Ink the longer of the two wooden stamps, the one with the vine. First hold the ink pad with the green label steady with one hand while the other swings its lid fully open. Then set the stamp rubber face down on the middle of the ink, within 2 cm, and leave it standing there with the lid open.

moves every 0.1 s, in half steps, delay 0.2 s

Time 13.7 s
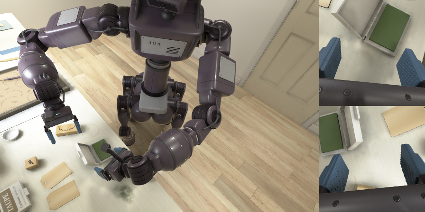C547 R427652342536576445416501446090e364614442 L470660320436565540556504583088e563628360

R468520554522526513500 L539476452484520481500
R469530551522524511500 L532480457485518484500
R477530539518518508500 L524488469488512487500
R486522525511512506500 L516492481493508492500
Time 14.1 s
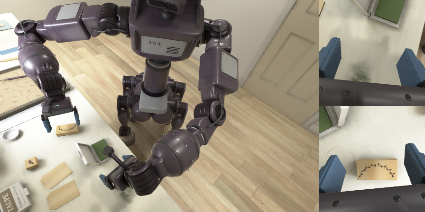C547 R420655353520586453407501463093e362609447 L479655310450577540568506574085e559617355

R494512513506506504500
L503502497
hold
hold
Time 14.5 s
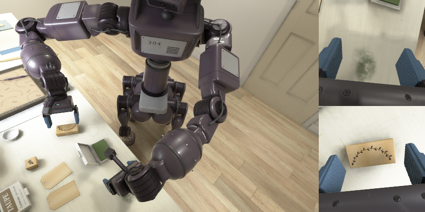C547 R418658358513590458404500470093e362609448 L482653307456581539571506570085e558614354

hold
hold
R501506497
R505514496502500499500
R508522493
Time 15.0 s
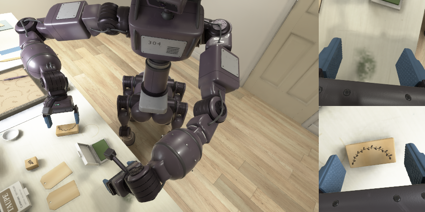C547 R418659358513590458405500470093e362609448 L482653306456581539571506570085e558614354

R508530493503502501500 L500500500
R504532494
R503532497498500501500
R501524497
